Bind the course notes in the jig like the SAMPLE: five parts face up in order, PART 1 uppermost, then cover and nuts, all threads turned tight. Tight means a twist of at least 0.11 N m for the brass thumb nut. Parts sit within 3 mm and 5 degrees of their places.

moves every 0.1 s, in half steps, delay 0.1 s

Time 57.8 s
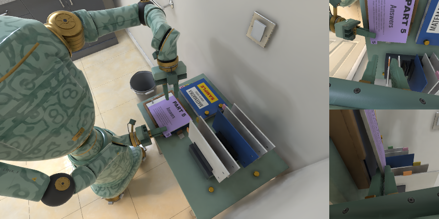C558 R487679333596498528496400508005e408636267 L497633343506595469595504531026e472597428

L556452405473476481500
L555466404481484488500
L553480405489490493500
L551492408
R501500497 L546498416498498497500
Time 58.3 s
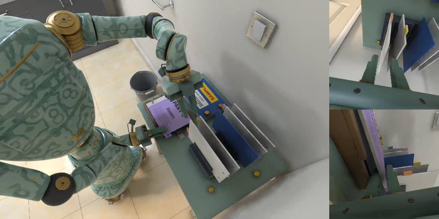C558 R487679333596498528496400507013e408636267 L512624318523587455589500546026e481601411

R504500491 L535500433
R510498481 L524500454
R518498464 L513498474
R525498451 L504500491
R525498451
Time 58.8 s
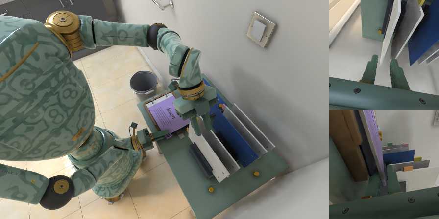C558 R490679327596498528496400507013e408635265 L519624304524586455588500547026e485602394

R521498460 L500500500
R513498474
R505500488
hold
hold
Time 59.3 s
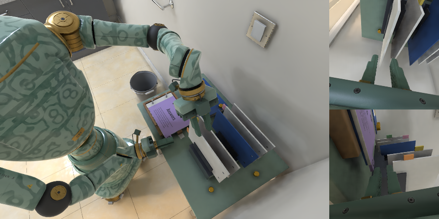C558 R494679320596498528496400507013e409633260 L519624304524586455588500547026e485602393

hold
hold
R496490500 L498508501
R493478500 L498522501
R491460496 L500540500
R485448495 L500554500
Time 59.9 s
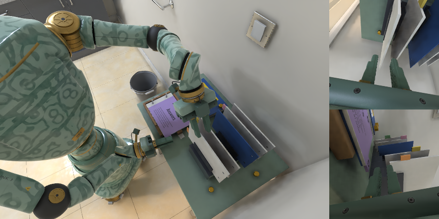C558 R493676320596498528496400507013e410632259 L519628304524586455588500547026e485603394

R486448496 L500558500
R489458497 L500554500e488536503
R493474500 L500538500
R496488500 L497522499
hold
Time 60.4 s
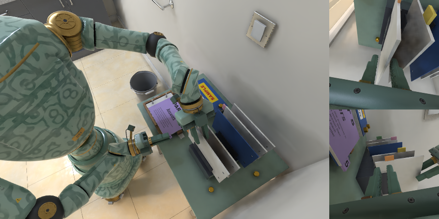C558 R491665319596498528496400507013e410627250 L520641304524586455588500547026e482611395

L498502501500500500474
R500500500 L500498500
hold
hold
L497494499
